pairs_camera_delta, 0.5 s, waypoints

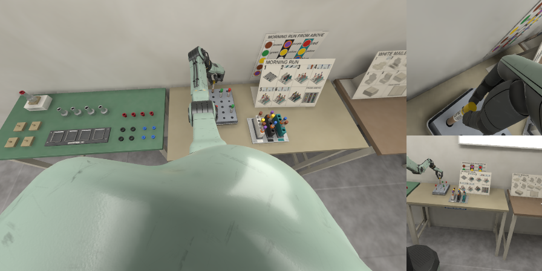R 70 -350 962, 0 43 90, 89 -41 20, 3, tips 20 41 149, 21 73 151, 8 53 85, -13 49 75. Base. Camera 853, 0 -43 -90

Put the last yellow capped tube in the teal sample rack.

position x=+25 y=-25 z=-86 rotation rx=-0.4 ry=+0.2 rz=-0.3 grip=-3 thumb thumb_x=+1 thumb_y=+5 thumb_z=-1 index index_x=+1 index_y=-5 index_z=-1 middle middle_x=+0 middle_y=+0 middle_z=+1 ring ring_x=+0 ring_y=+0 ring_z=+0 | base forward=+0 left=+0 turn_left=+0.0
